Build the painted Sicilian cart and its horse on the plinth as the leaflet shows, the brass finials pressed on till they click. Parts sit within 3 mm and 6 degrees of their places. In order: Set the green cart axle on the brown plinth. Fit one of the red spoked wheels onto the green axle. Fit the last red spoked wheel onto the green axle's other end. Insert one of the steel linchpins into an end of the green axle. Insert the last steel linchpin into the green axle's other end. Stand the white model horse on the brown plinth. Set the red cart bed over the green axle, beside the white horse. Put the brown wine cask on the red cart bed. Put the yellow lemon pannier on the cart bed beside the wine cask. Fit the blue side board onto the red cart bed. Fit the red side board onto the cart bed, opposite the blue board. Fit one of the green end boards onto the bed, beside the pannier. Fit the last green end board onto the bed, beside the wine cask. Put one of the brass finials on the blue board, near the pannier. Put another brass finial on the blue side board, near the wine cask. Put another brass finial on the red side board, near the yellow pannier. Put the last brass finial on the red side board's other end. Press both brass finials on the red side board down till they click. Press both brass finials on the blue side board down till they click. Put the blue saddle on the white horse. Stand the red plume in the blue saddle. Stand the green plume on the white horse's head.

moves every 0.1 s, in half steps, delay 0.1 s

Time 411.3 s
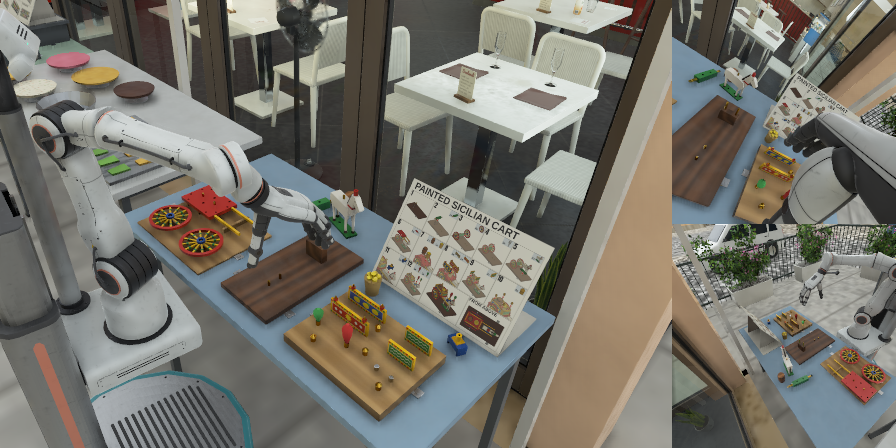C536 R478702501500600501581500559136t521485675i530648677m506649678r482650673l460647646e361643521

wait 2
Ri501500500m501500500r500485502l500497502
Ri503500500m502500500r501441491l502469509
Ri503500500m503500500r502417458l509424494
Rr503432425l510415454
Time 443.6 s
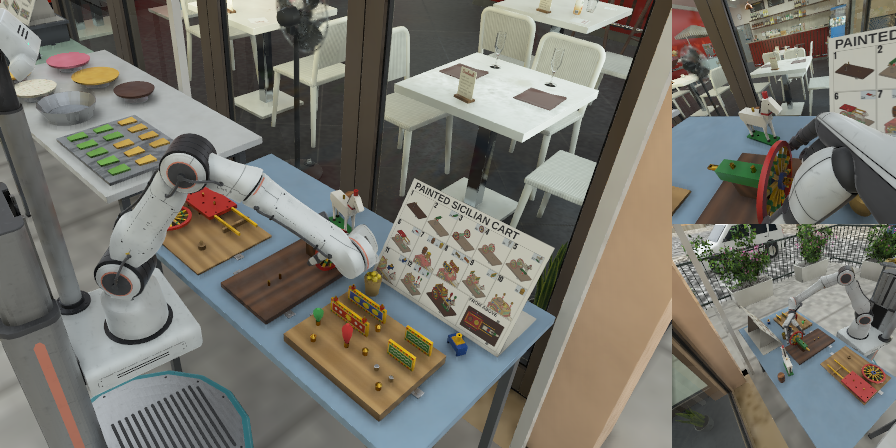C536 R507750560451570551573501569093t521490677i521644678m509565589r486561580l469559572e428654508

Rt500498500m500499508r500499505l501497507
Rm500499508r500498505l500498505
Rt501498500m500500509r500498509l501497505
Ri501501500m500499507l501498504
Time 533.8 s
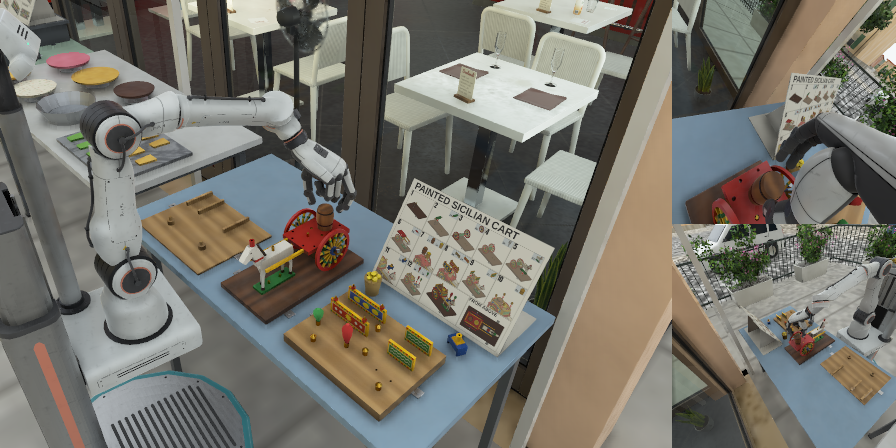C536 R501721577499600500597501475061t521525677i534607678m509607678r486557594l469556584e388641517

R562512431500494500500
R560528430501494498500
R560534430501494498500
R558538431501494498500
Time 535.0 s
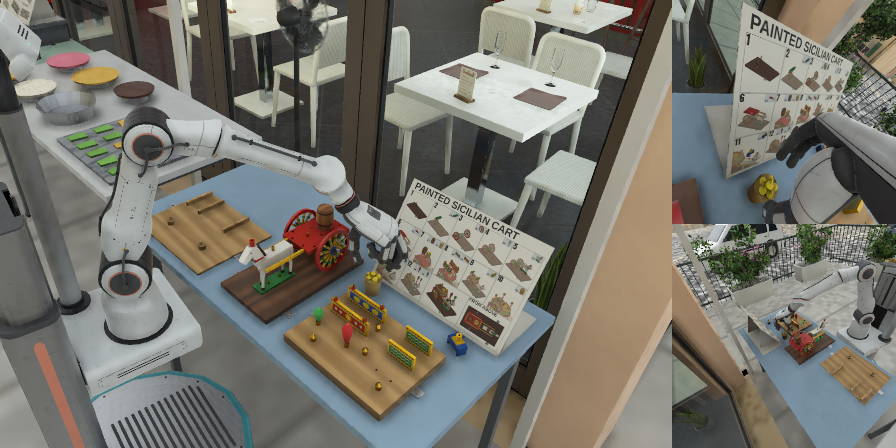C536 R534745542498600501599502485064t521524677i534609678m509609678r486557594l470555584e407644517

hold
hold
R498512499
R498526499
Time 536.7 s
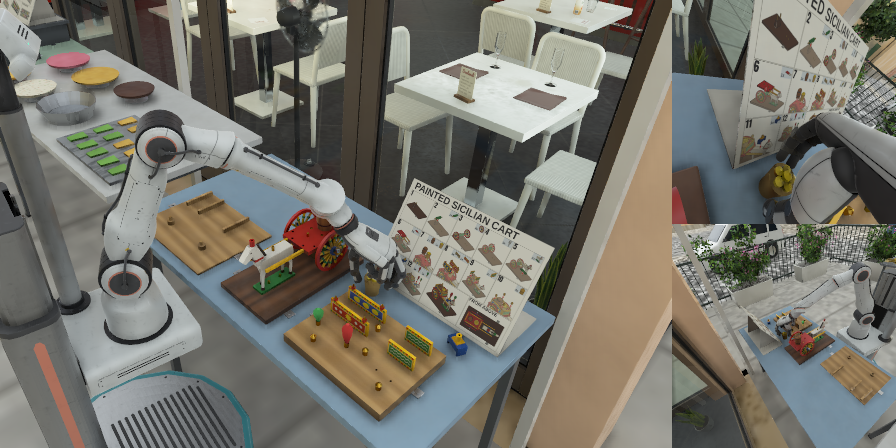C536 R534760542499600501599501485058t521527677i533607678m509606678r486557594l470555584e412646519

Rt500504500i500496500m500494500
Rt500504500i500496500m500494500
Rt500504500i500496500m500494500
Rt500504500i500496500m500494500
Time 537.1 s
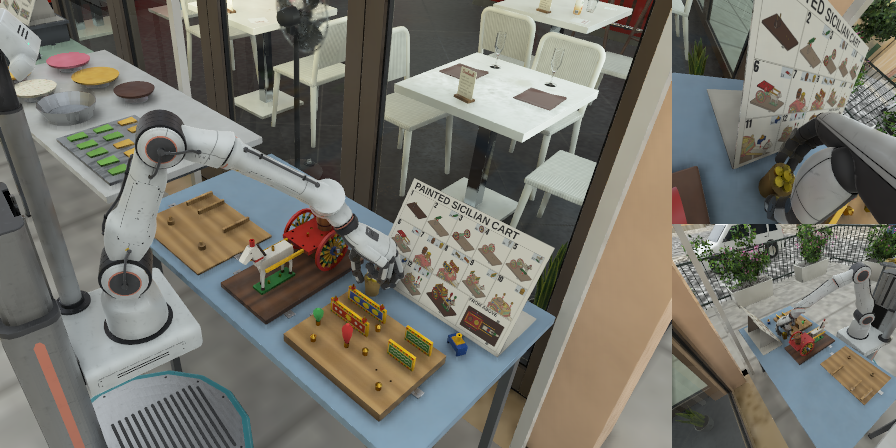C536 R534760542499600501599501485046t522532677i533601678m509598678r486557594l470555584e412646519

Rt500504500i500496500m500494500
Rt500499500i500496500m500500499
Ri500496500
Rt500503499i500501500m500497499
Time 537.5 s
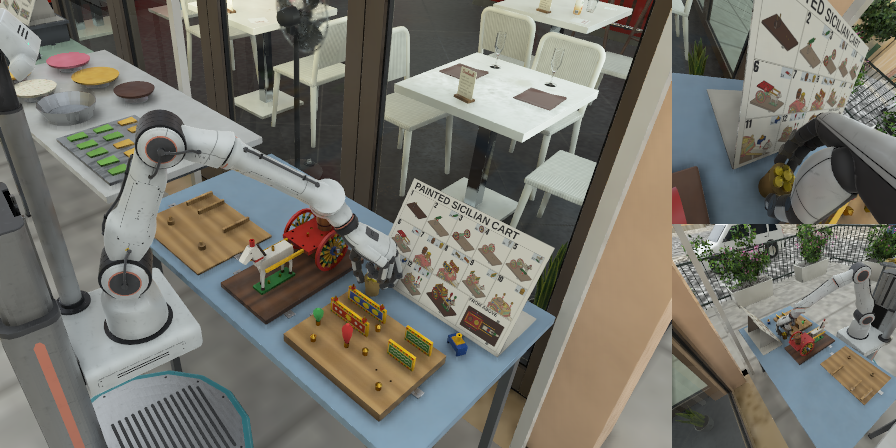C536 R534760542499600501599501485041t522533677i534596678m509595679r486557594l470555584e412646519

Rt501513497i500498499m500493498r500501498l500500499
Rt501522495i499493498m500489497r500500496l501500496
R498496499t502527493i498488497m499486495r500500496l501501496
R498482499r500500496l501501496
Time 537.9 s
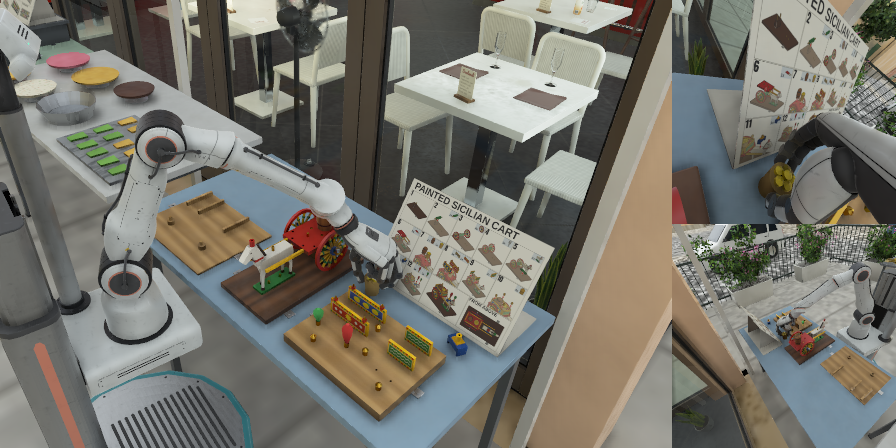C536 R534760542499600501599501485038t522535676i534596678m509594678r486557592l470555583e412646519

R498464499r500500496l501501496
R500456500t501525494r500501496
R498460499r500501496l500501497
R498476499r500501496l500501497
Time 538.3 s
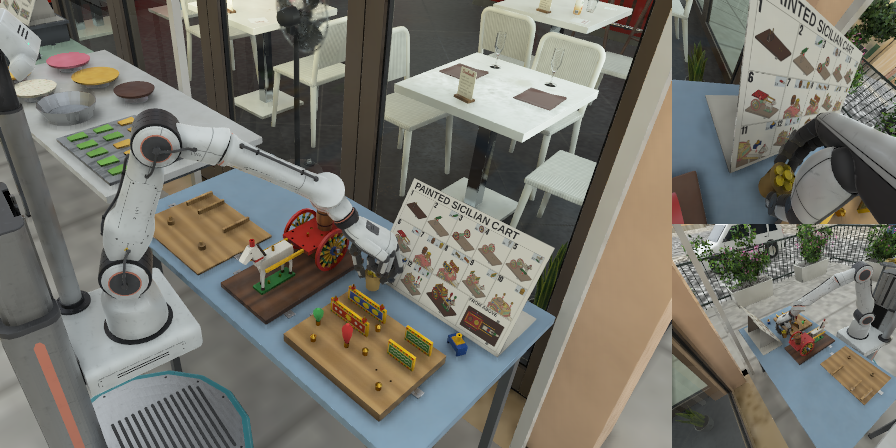C536 R534754542499600501599501485037t522536676i533595678m508594678r486557586l470557578e410645518

hold
Rr499501496l500501497
hold
R498494499
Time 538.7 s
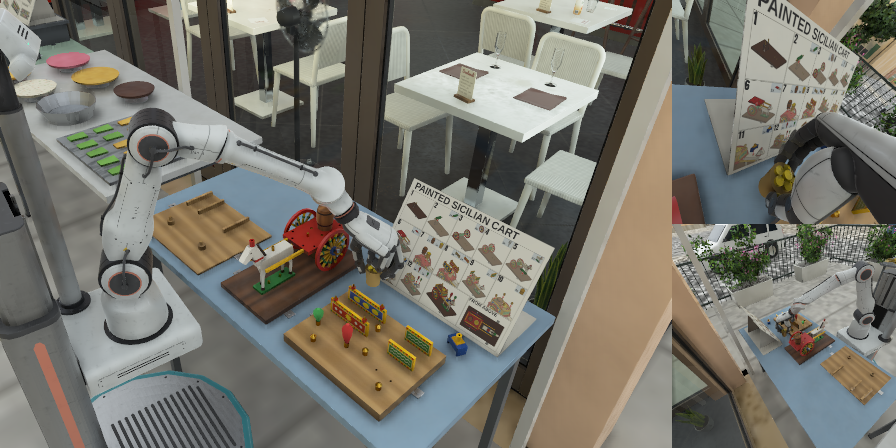C536 R534752542499600501599501485037t522536676i533595678m508594678r486558582l470558574e409645518

R498470499r500502499l500501499
R498442499
R498414499500502500500
R496398501m500486495r499502499
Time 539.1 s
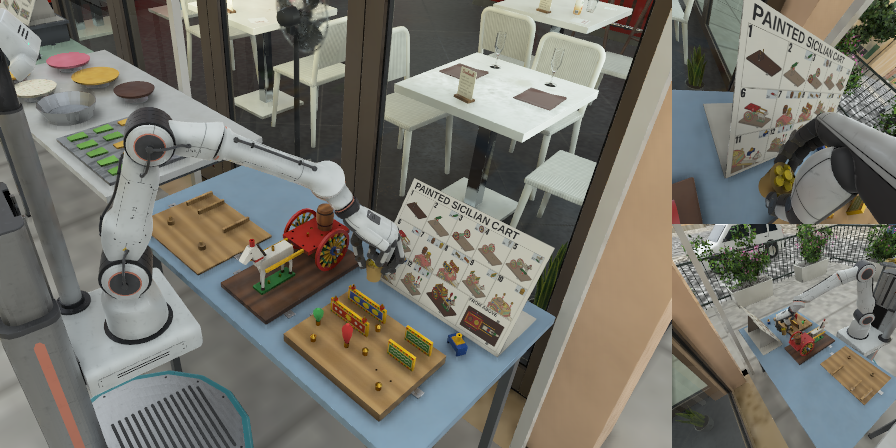C536 R534745542499600501599501485037t522536676i533595678m508594678r486560580l469559572e407644517

R482394509498502499500
R463404521498504499500
R437428535500506500500
R417456543499506502500
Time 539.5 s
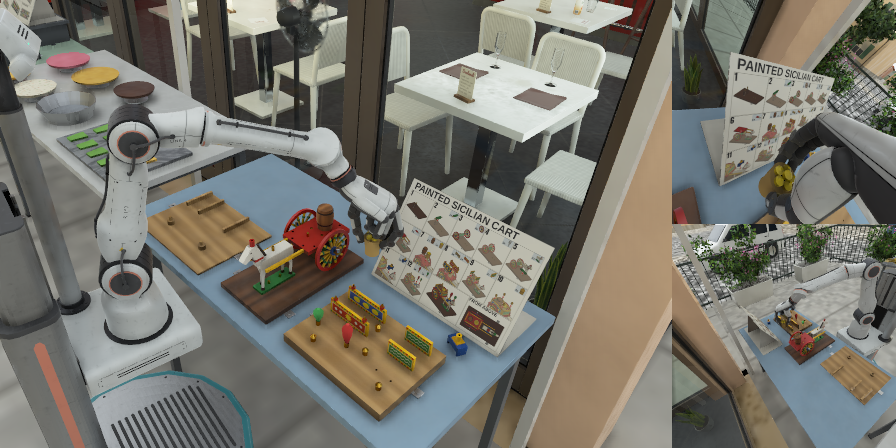C536 R530724544500600500598500482037t522536676i533595678m509594678r485561579l469560572e398642516

R406480552499504502500
R402494555499504502500
R401502552499506502500
R401502552499506502500
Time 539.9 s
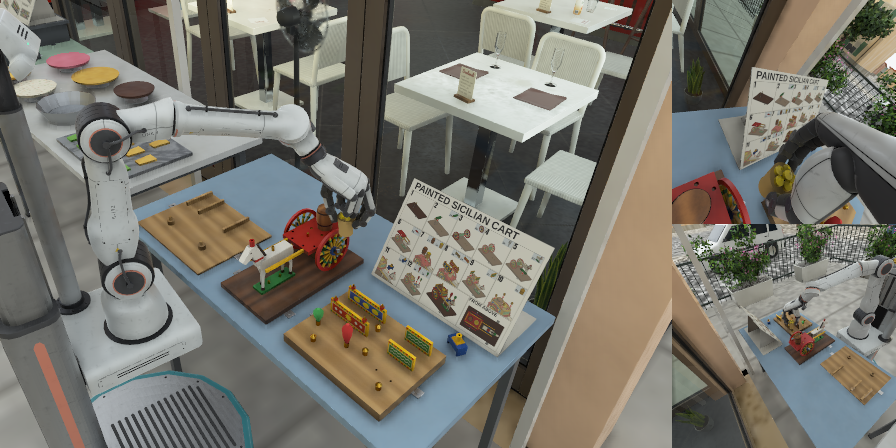C536 R511718554501600500598499478037t522536676i533595678m509594678r485561579l469560572e384640512

R404506551499504504500
R411516549499504504500
R445538531
R476554513
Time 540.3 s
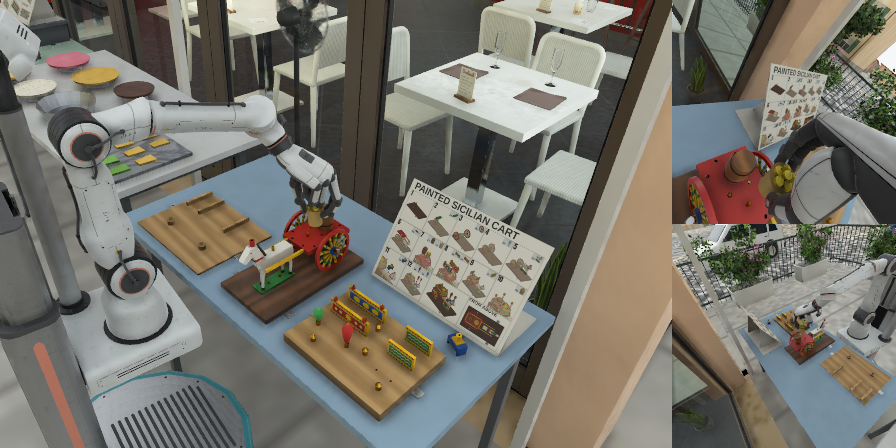C536 R491719565502600499596497474037t522536676i533595678m509594678r485561579l469560572e375640506

R495542502501500504500
hold
hold
R499502497
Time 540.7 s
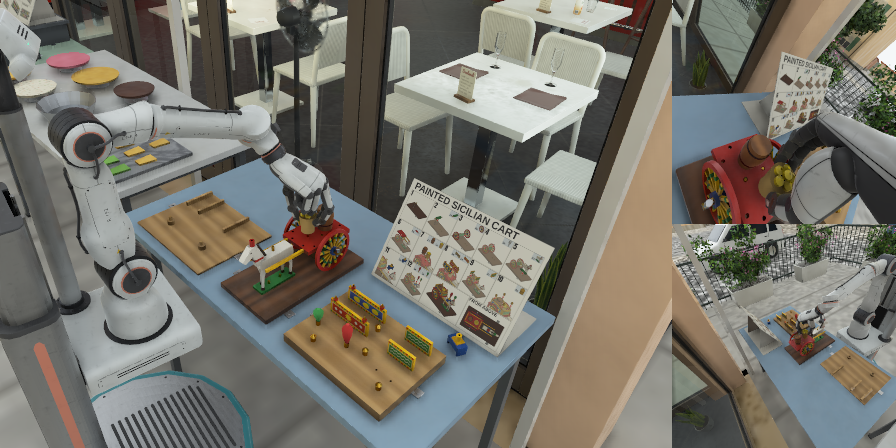C536 R488727567501600499596499473037t522536676i533595678m509594678r485561579l469560572e376640507

R501506498
R500510500
R500512500502500501500
R500512500
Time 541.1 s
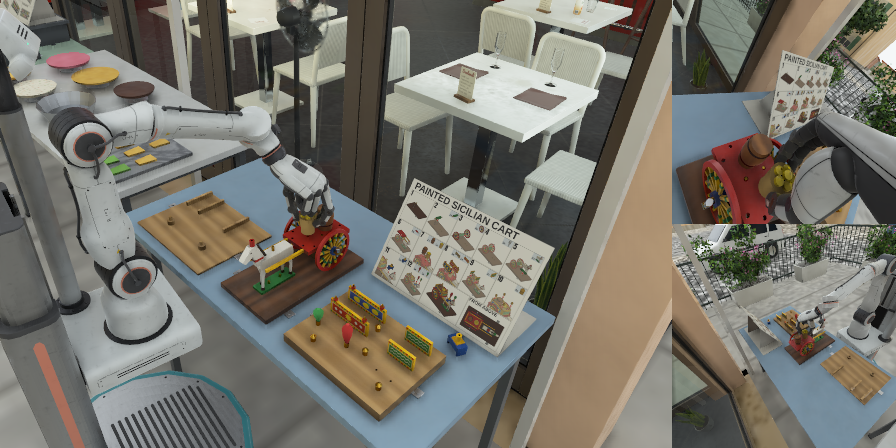C536 R488728567501600499596499473037t522536676i533595678m509594678r485561579l469560572e376640507

R501512498t500524494
R499514497
R499514497
hold
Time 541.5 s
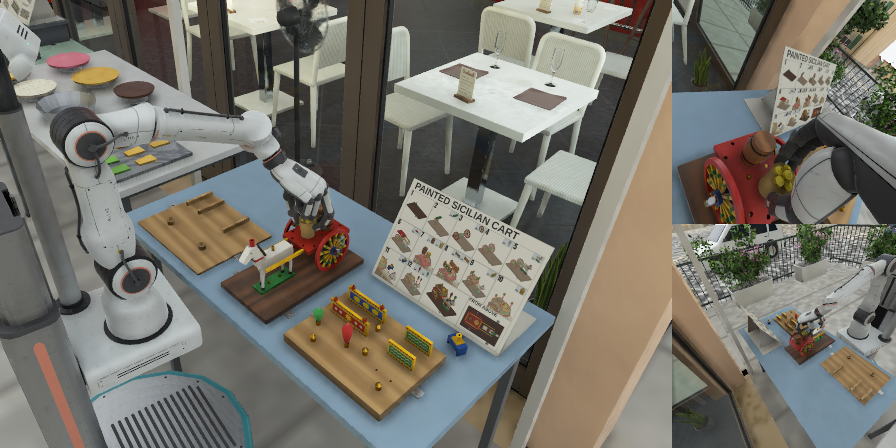C536 R488731567500600499596500473037t521536676i533595678m509594678r485561579l469560572e377640508

hold
R500500500
R500500500
Rt501518496i499492498m500489496
Rt500506499i500497500m500496499
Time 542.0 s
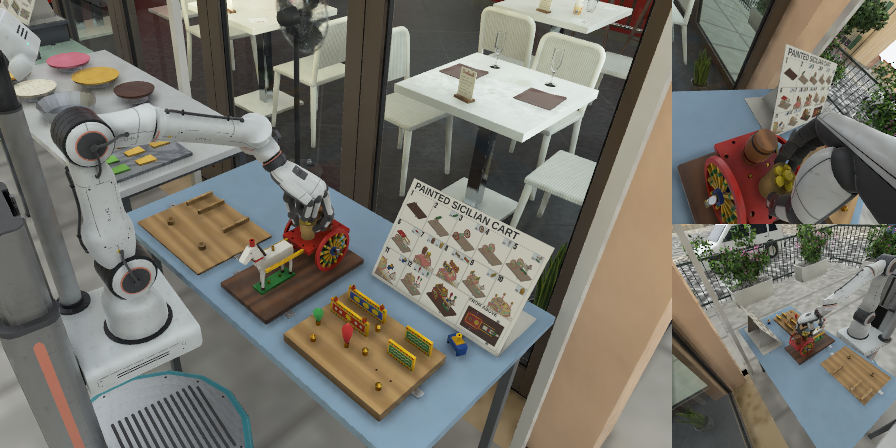C536 R488732567500600499596499473037t521536676i533595678m509594678r485561579l469560572e377640508

Rt500499500i500501500m500501500
Rt500499500i500501500
Rt500499500i500502500m500502500
Rt500498500i500502500m500502500
Rt500495500i500506500m500507500r500499502l500499502
Rt500493500i500508500m500510500
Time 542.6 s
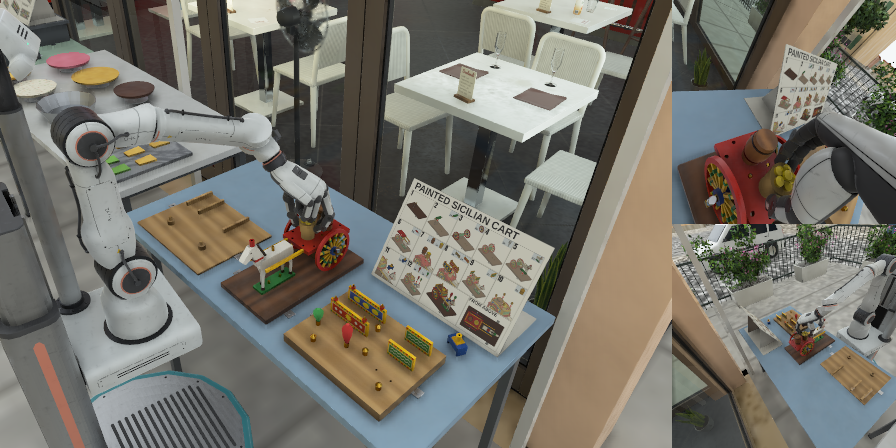C536 R488732567500600499596499473043t521533677i533598678m509597678r485561579l469560572e377640508

Rt500495500r500497508l501497507
Rr500498505l502496506
Ri500501500r501496506l501498507
Rr501498505l501500505
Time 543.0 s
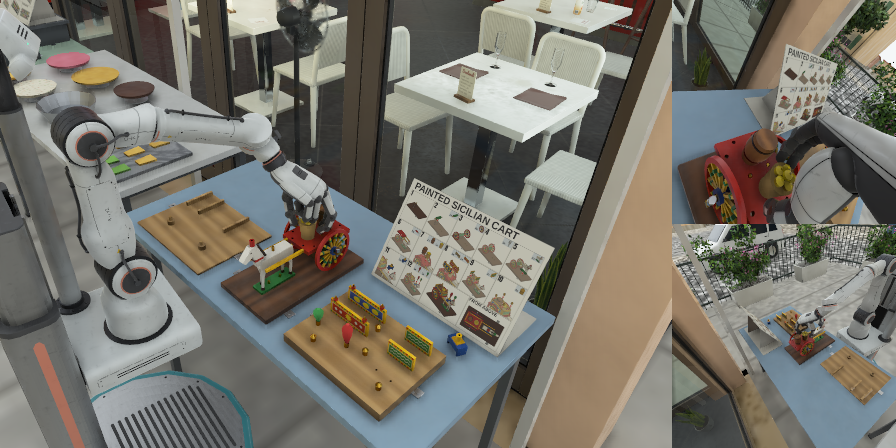C536 R488733567500600499596499473058t521527677i533605678m509606678r485558586l469556578e377640508

R501494498r500498504
R501474498r500500503l501500503
R498452499r500501502
R498440499r500501502
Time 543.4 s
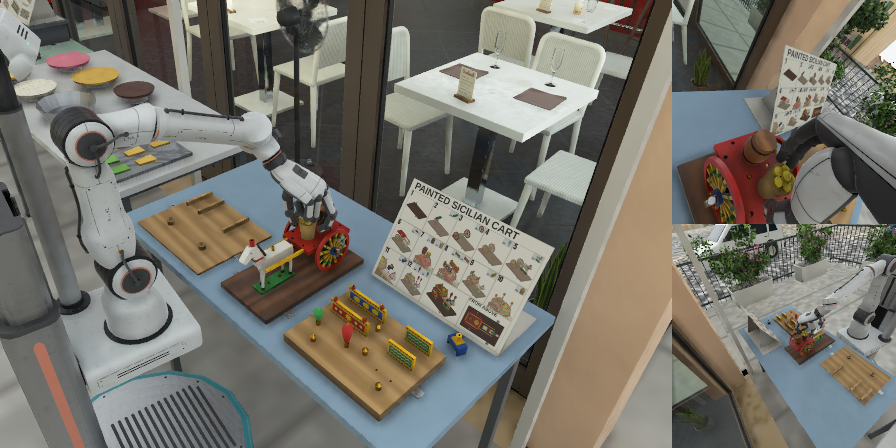C536 R488730567500600499596499473058t521526677i533606678m509606678r486556591l470556584e377640507

R500440500
R503438499
R501440498
R498460499
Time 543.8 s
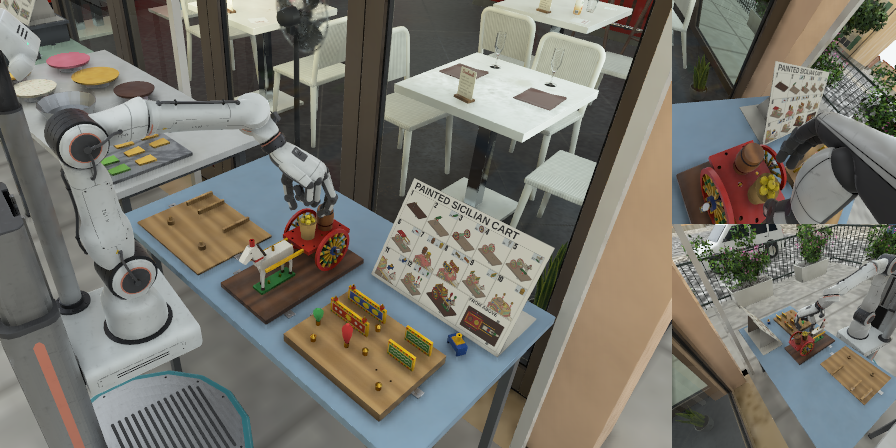C536 R488717567501600500596499473058t521526677i533606678m509606678r486556593l470556585e375640506

hold
hold
hold
R501500498i500501500
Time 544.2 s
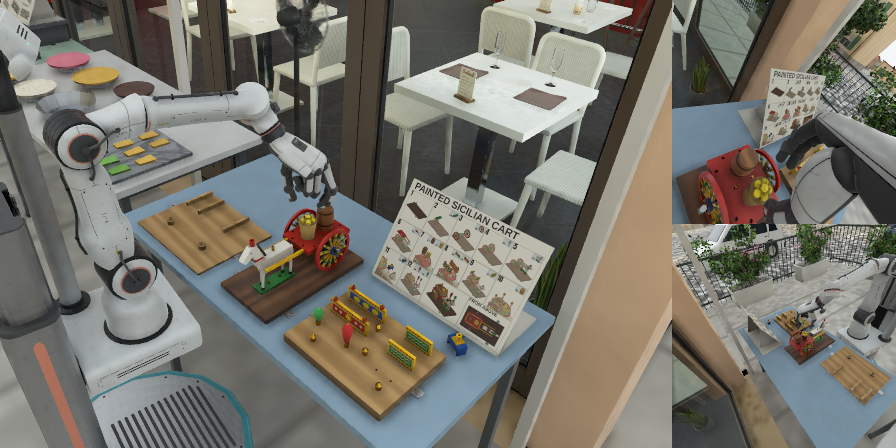C536 R488712567500600500596499474058t521526677i533606678m509606678r486557593l470556585e374641505

Rt500496501i499507502m500494497
Rt500483502i496520503m498475482
Rt501473501i492532500m499458454
Rt501469499i491528498m500466442
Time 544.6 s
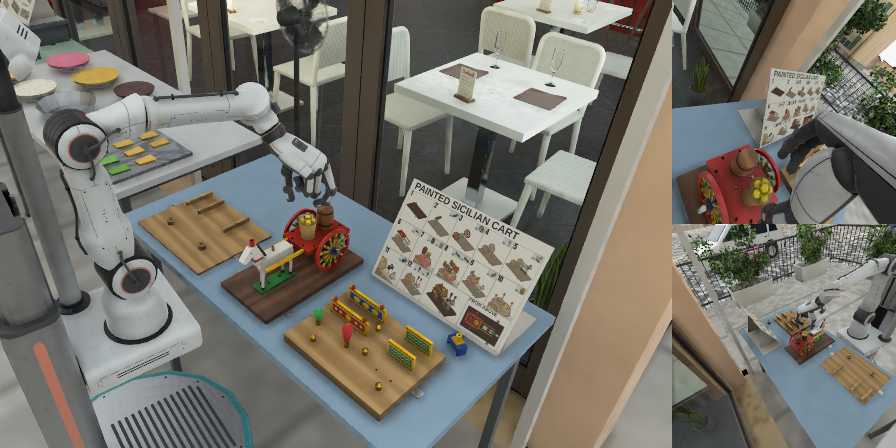C536 R488712567500600499596499474068t521515678i531621681m507587665r486557593l470556585e374641506

Rt500475497i492521496m502485452
Rt500486497m501496480
Rm501499492
Rm500500496
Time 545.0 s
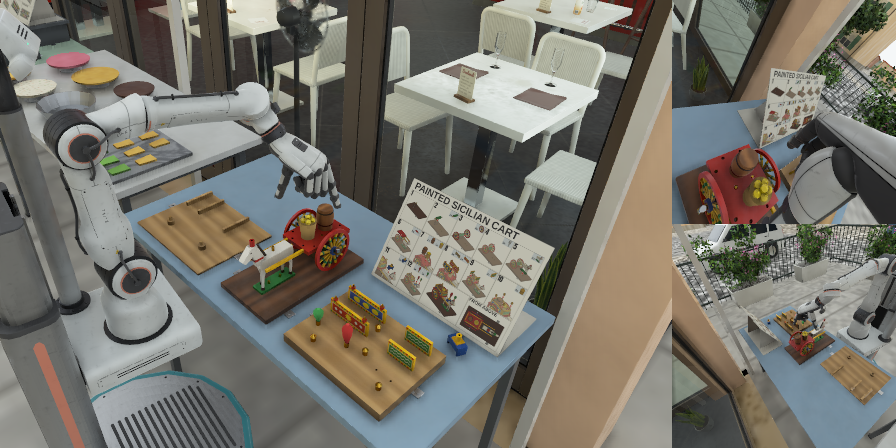C536 R488712567500600499596499474098t521485675i521648676m509561610r486557593l470556585e374641506

R503500497t500501500i500499500
R515500480500504500500t500501500
R531500460500510500500i500501500
R544502441500516500500
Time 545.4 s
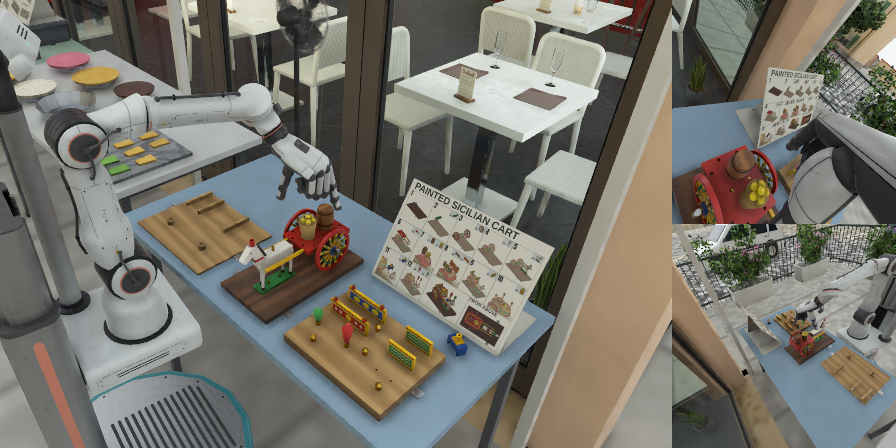C536 R490713564500600499596499471095t521486675i521642678m509562606r486557593l470556585e375640506

R554508432500520500500
R557518427500522500500
R555526428500522500500
R555528426499522497500
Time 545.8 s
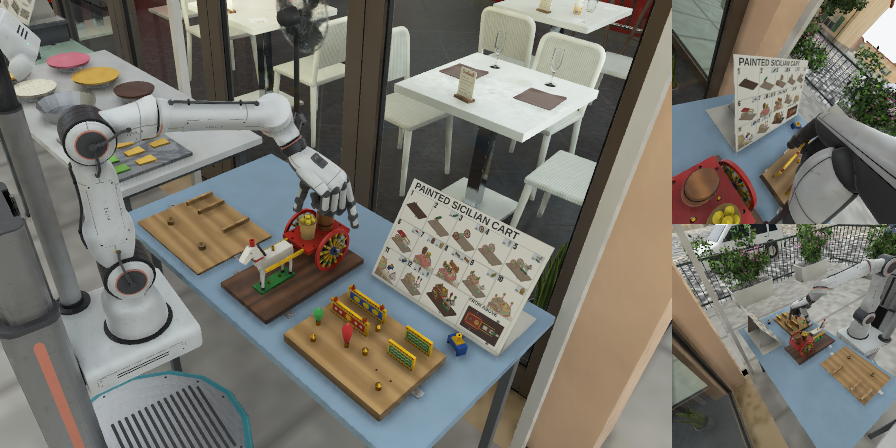C536 R502716550499600500591501458097t521486675i521647677m509562606r486557593l470556585e379640510

R557530427499522497500
R556534431499522497500
R554538432498522499500
R550546437498520499500
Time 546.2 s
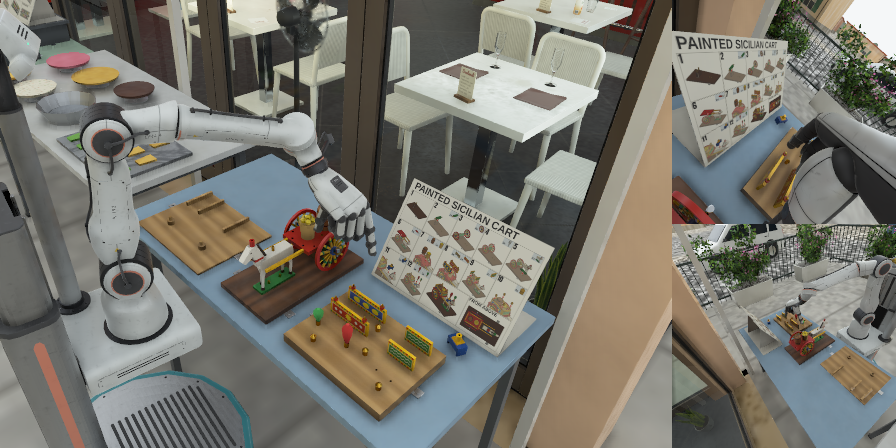C536 R514723534499600501582502443097t521486675i521647676m509562606r486557593l470556585e387640513

R546556440499518497500
R540564446497516497500
R535570453497514497500
R528564463499512497500
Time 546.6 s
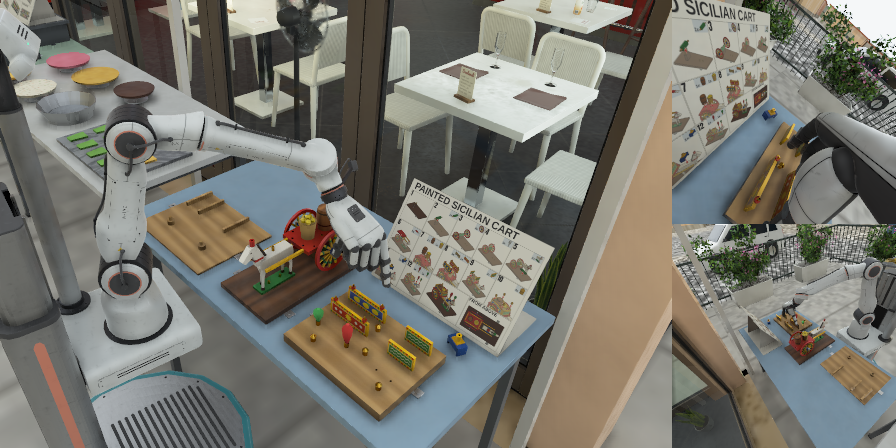C536 R524736522498600501574502433097t521486675i521647676m509562606r486557593l470556585e399642516

R521548471499510497500
R510524484
R501506496
hold
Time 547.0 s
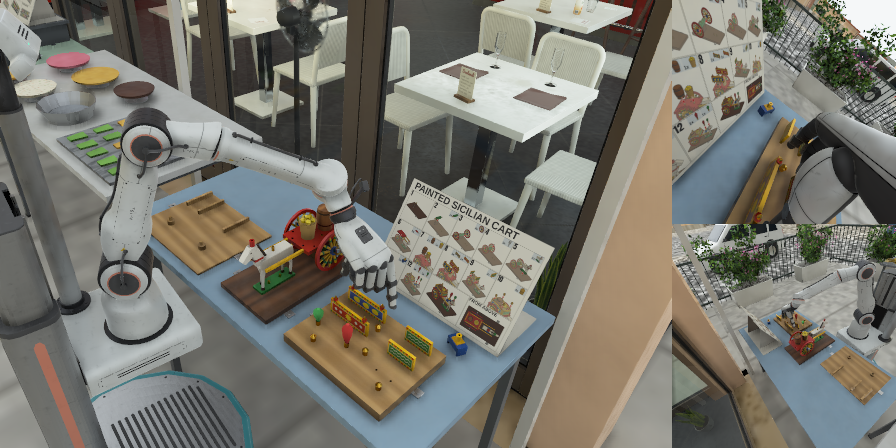C536 R528745517499600501570501429097t521486675i521647676m509562606r486557593l470556585e406644516

hold
hold
hold
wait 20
R500520500
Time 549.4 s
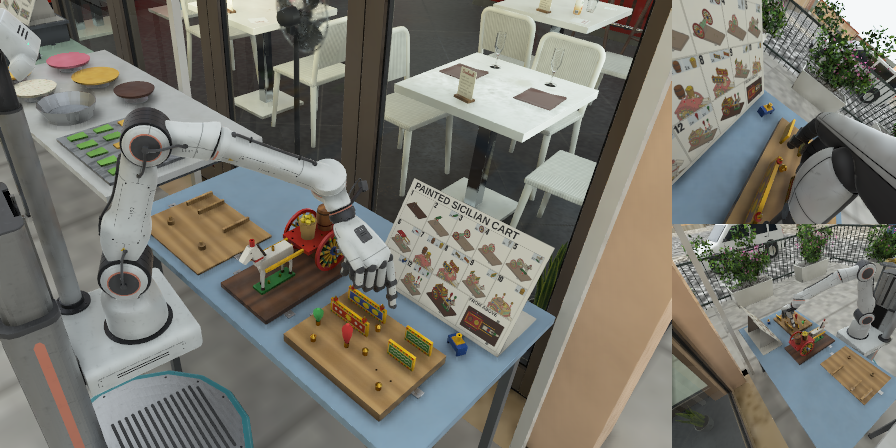C536 R528744517499600500570501429097t521486675i521647676m509562606r486557593l470556585e406644516

R501542498
R499546497
R499536497
R498522499
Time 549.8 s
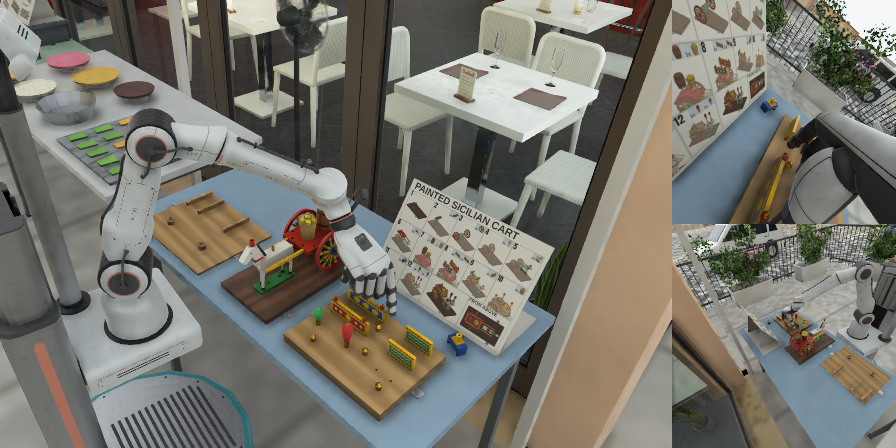C536 R528751517499600500571501429097t521486675i521647676m509562606r486557593l470556585e409645517

hold
hold
Rt500508501i500492501
Rt500510501i500490501
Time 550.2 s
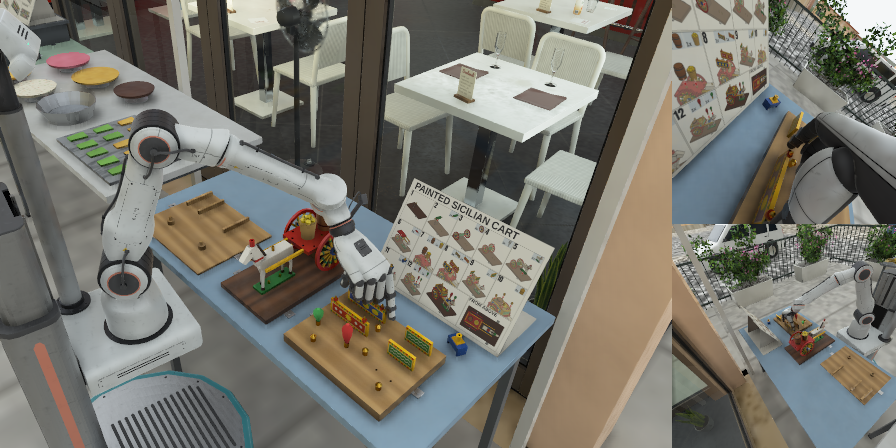C536 R528754517499600501570501429097t521486675i521647677m509562606r486557593l470556585e410645517

Ri500492501
Rt500502501i500498501
Rt500507502i500492502m500500498r500501499l500500499
Rt500514502i500486502m500499495r500500496l500500496
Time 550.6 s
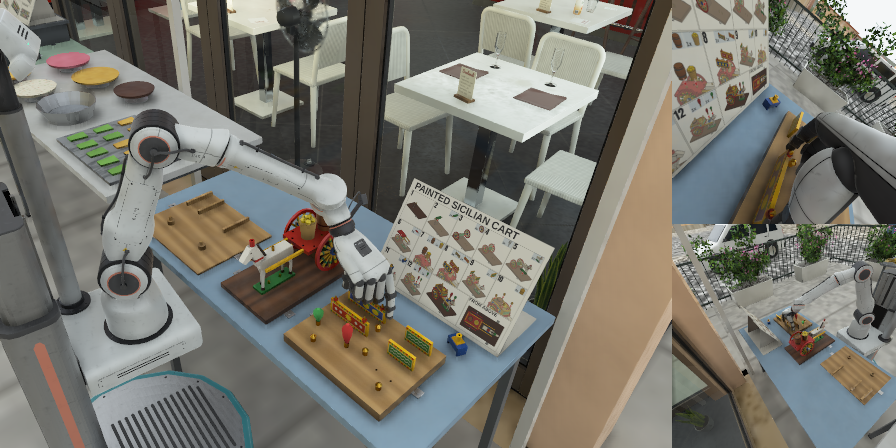C536 R528754517499600500570501429087t521492676i521640678m509562606r486557593l470556585e410645517

Rt500518502i500482502r500500496l501500496
Rm500500495r500500496l501501496
R498496499m500500495r500500496l501501496
R498482499r500500496
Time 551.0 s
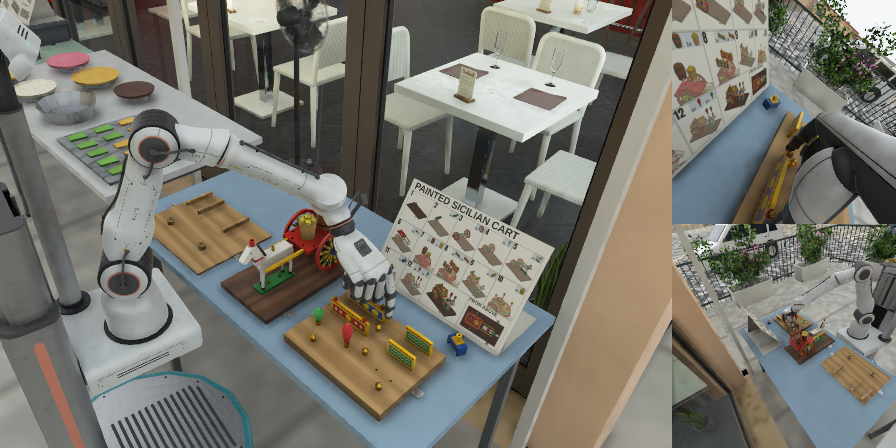C536 R528754517499600500570501429084t521494677i521638678m509561599r486557588l470556580e410645517

R498464499m501500496r500501496l500501497
R498456499m501500496r499501496l500501497
R498462499m500500496r499501496l500501497
R500478500m500501496r499501497l500501497
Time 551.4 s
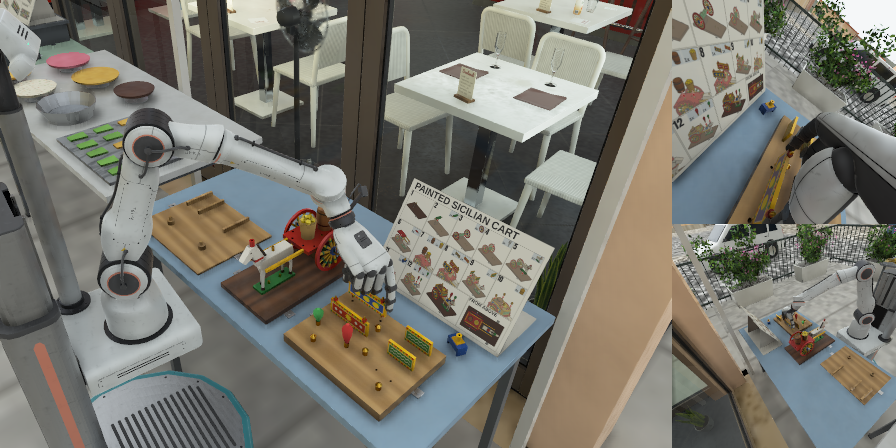C536 R528747517500600500570501429084t521494677i521638678m509561594r486557583l470558576e407644517

R500490500
Rm500502498r500502498l500501498
hold
R498494499
R498472499500496500500m500501499r499502499
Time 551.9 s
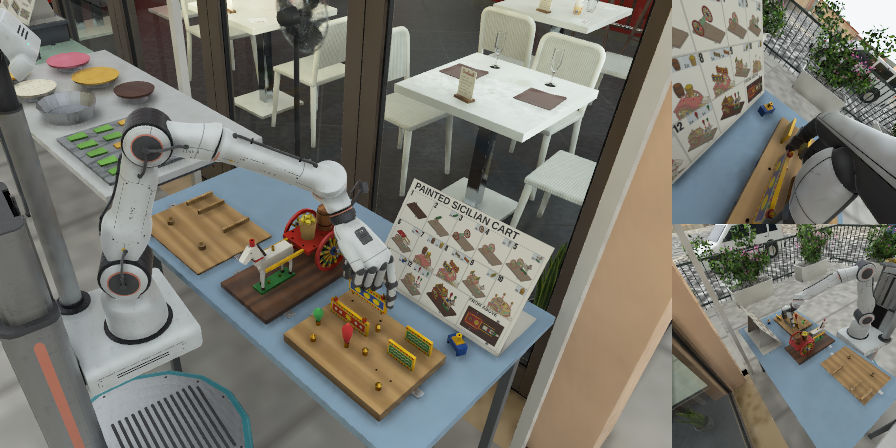C536 R528745517499600500570501429085t521494677i521638678m509563590r486559580l469559573e407644516

R498444499500490500500
R498416499500486500500
R498400499500484500500
R496390505500480500500
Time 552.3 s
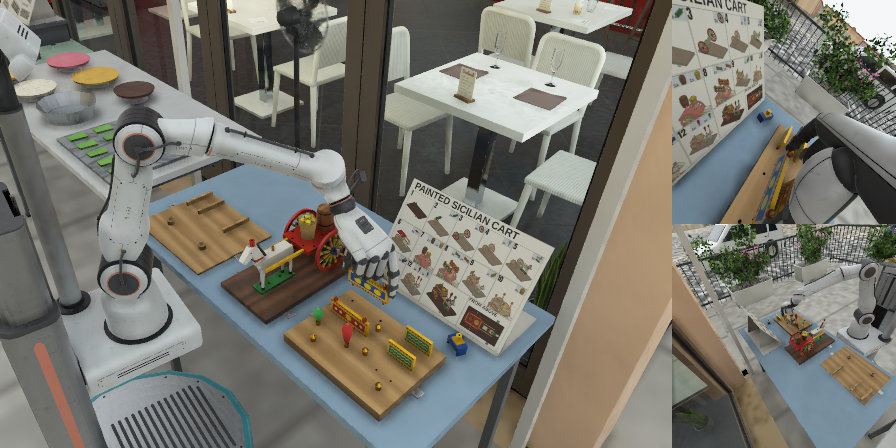C536 R528735517499600500575501434085t521494677i521638678m509564589r485561579l469559572e402643515

R489398513502476501500
R482412528502470501500
R473428541500466500500
R465454551500464500500
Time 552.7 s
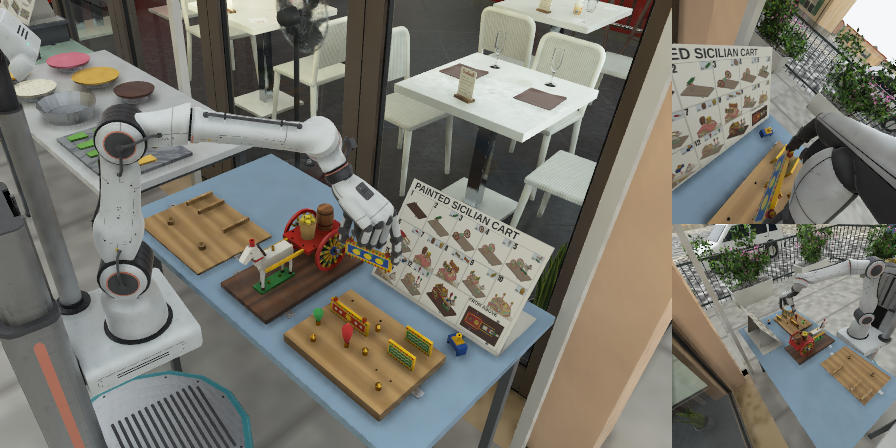C536 R526713520500600501586501449085t521494677i521638678m509564589r485561579l469559572e394641513

R461472556502464501500
R459484562502462501500
R459492564502462501500
R457500563502464501500
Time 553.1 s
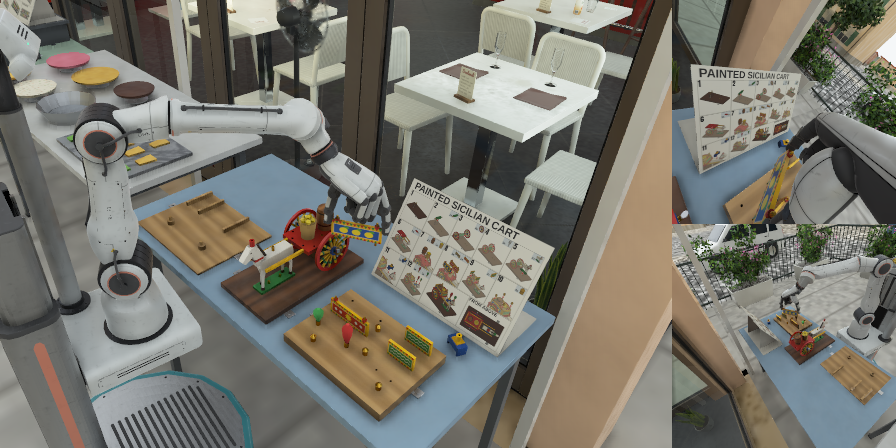C536 R518705532500600500597500475085t521494677i521638678m509564589r485561579l469559572e384640512

R456502565502464501500
R456500565502464501500
R456500565504464501500
R456500565504464501500
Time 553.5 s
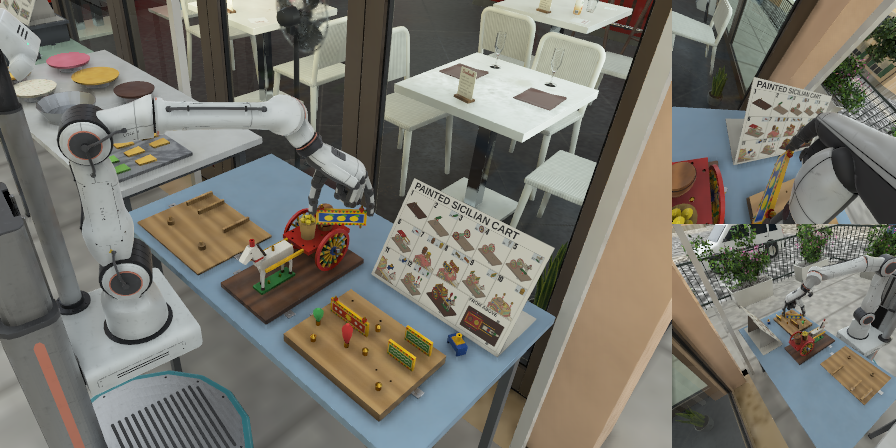C536 R509705546500600499600500502085t521494677i521638678m509564589r485561579l469559572e377640510

R458502566501462503500
R458500566501462503500
R455502567504464501500
R455502567504464501500
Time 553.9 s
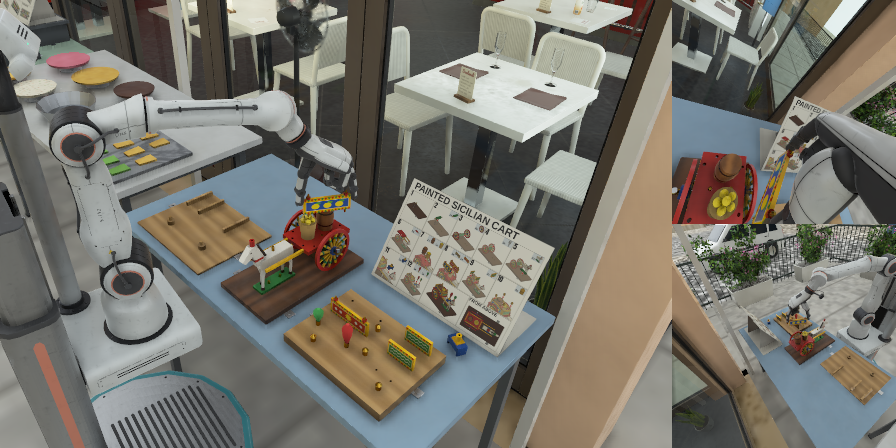C536 R500705561500600498595501531085t521494677i521638678m509564589r485561579l469559572e374640508

R456504565503462503500
R459516564503462503500
R463534557504466501500
R473568539504472501500
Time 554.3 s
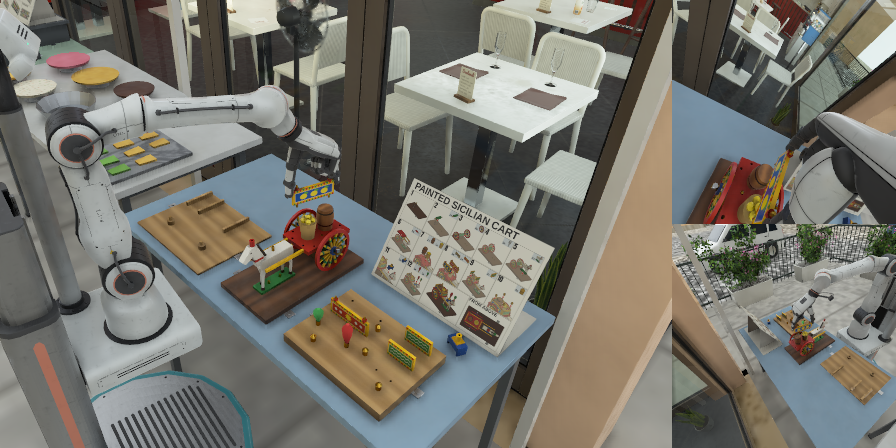C536 R490706575500600499583501556085t521494677i521638678m509564589r485561579l469559572e373641507

R486592521503480503500
R495590509501488503500
R497570501502494501500
R499540497
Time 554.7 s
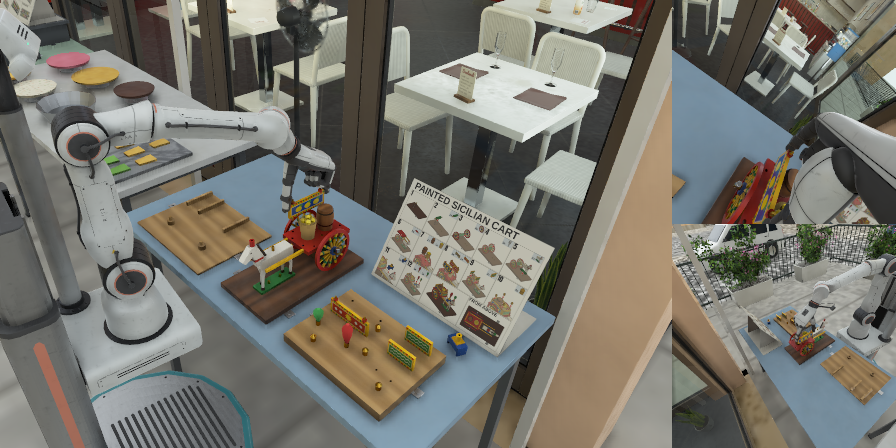C536 R487722581499600499572502569085t521494677i521638678m509564589r485561579l469559572e376640508

R499516497502500501500
hold
hold
hold
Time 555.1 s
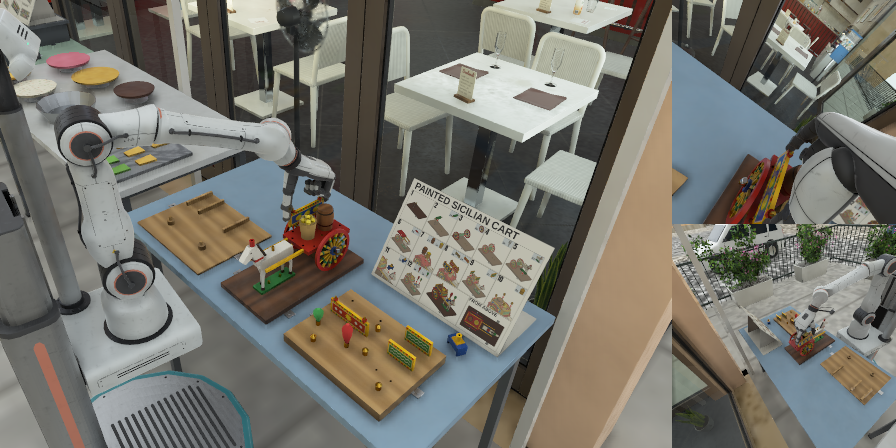C536 R486728581499600500571501570085t521494677i521638678m509564589r485561579l469559572e377640509

hold
R501500498
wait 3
R499504497
R499510497
R499512497
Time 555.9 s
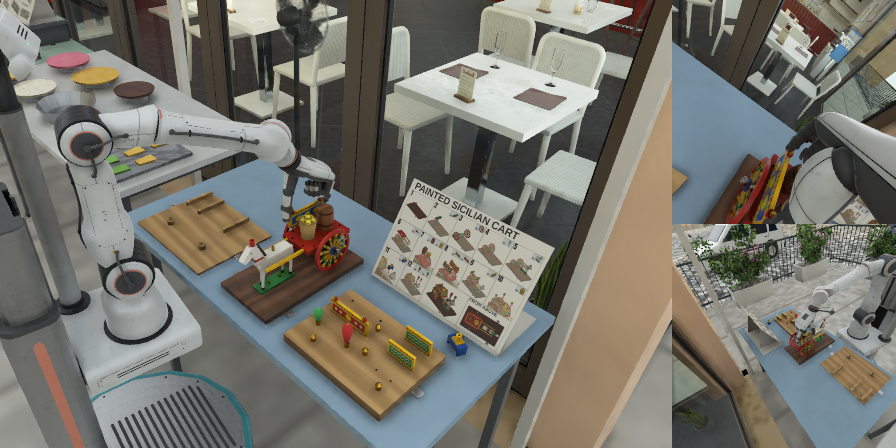C536 R486729581499600500571501570085t521494677i521638678m509564589r485561579l469559572e377640509

R501512498
R501516498
R498518499501498498500
R498510499
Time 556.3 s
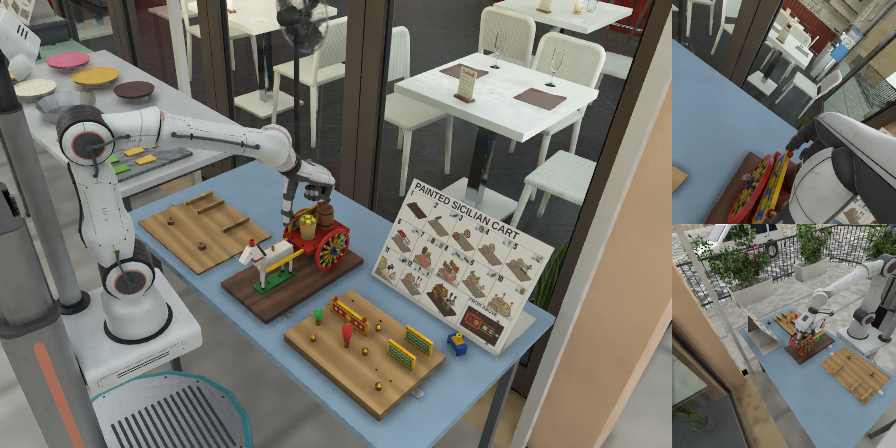C536 R487732581499600500571501570085t521494677i521638678m509564589r485561579l469559572e378640509

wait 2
Rt499512502i501488502
Rt500504501i501496501
Rt500499500i500501500
Rt500499500
Rt500499500i499502500
Rt500498500i500502500
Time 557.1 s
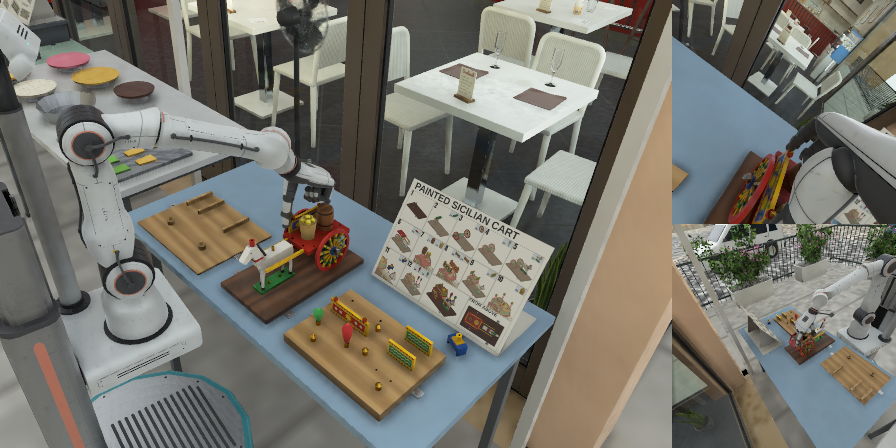C536 R486733581500600500571500571089t521491676i521640678m509564589r485561579l469559572e378640509

Rt500496500i500505500m500499502r500499502l500499502
Rt500496499i500505499m500499508
Rt500498500m500497511r500497509l501497507
Rm500498510r500498506l501499504
